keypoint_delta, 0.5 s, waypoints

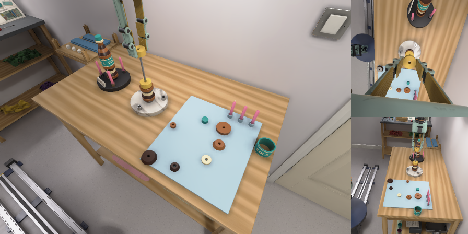R -141 287 568, 0 100 0, 54 0 84, 47. Camera 567, -2 76 64, 100 3 0

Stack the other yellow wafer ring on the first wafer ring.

R501564499504499506497499495
